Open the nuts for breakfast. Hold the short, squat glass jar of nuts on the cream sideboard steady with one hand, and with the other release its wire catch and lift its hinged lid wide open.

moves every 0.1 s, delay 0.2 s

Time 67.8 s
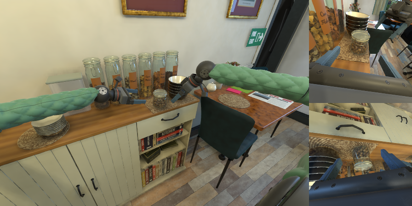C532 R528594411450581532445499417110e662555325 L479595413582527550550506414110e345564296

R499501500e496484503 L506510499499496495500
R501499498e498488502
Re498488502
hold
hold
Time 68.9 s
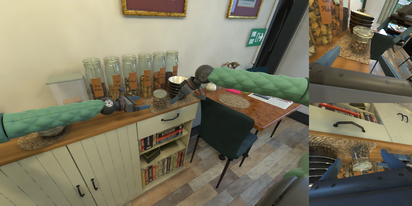C532 R527596412448579533446500416110e662557325 L481601413580521556557500418110e347568297

hold
R501499498500499500460 L502498500500499500500
R501504501501497502460 L511500504502493499500
R501509504502495504460 L521501507503487498500
R502513505502494505460 L527503509503483497500
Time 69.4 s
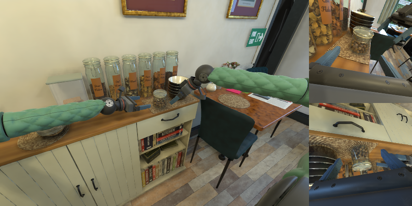C532 R527597413447578533448500415105e662557326 L483601414578520559560500420110e349564299

R502512506502494505460e500497502 L526503510503482497500
R500512505502493505470e500490502 L525504510504482498500
R499512505503493505500e497487503 L523504511504482498500
R498510506503494505500e498481504 L523503514503483498500
R499512505503494505500e496478505 L523504517502486498500
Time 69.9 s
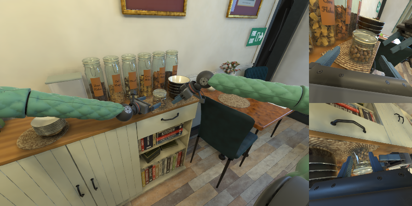C532 R526603417436572529458499409040e662563325 L496603420558512580581501441110e370538312

R499512506502494505500e496475507 L519502519502492499500
R499511506502494506500e494474508 L513501517501497499500
R498512505502493506500 L507499514
R499510505503494505500 L506498510
R501505502 L504498505
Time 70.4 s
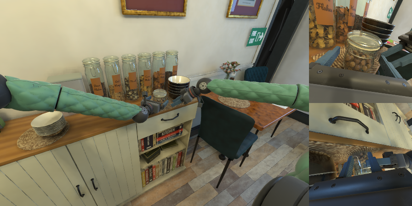C532 R524611421427564523469499405040e660555327 L504605429547509588588500452110e385539320

R501500499501499501500
R501497497 L500498499
hold
L500498499501500500460
L500498499501500500460
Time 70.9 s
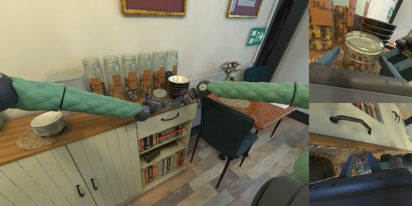C532 R524612423424562522472500404040e659554328 L506605431547509588588500452110e386539321

L500498498500500500460
L499498498500500500460
L499498498500500500490
L499498498500500500490
L499498498500500500490
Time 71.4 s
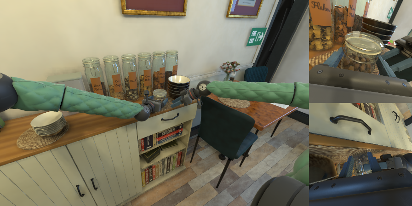C532 R524613423425562522472500404040e659554328 L506605431547509588588500452088e386540321

hold
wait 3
L500498498500504500500
R501498497 L501498497500508500500
R498498498 L500498496500511499500
R495498498500499500500 L501498496500513500500
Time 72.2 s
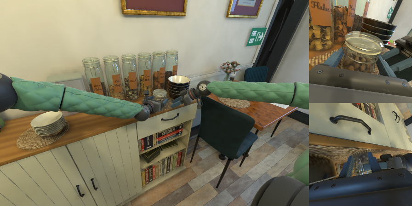C532 R524613423424562522472500404040e659554328 L506605431550509586586500449088e383542320

R492498499 L501498497500512500500
R491499500 L501498497500510500500
R492499500 L500498497500506499500e493525498
R493499499
R495499499
